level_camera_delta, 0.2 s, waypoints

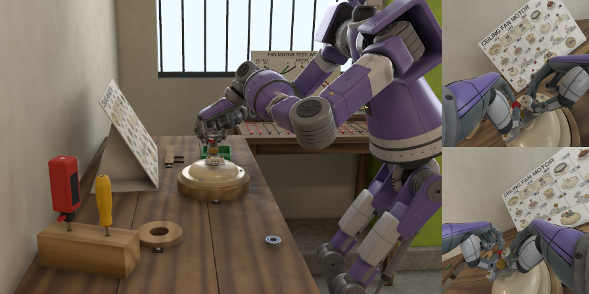R -22 374 1315, -3 38 -93, -100 0 3, 16, tips 15 28 124, 24 60 126, 6 59 125, -10 43 55. L -26 371 1268, -3 100 0, 100 3 6, 6, tips 18 -32 107, 18 -60 108, 7 -45 63, -10 -43 56. Base. Camera 509, 0 29 96, 100 -1 0

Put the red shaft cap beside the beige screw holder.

R500500499500500500485t502513497i498489496m500497499r500500500 L481526536500500500494t500495497i501507496m500500500r500500500 B500500500
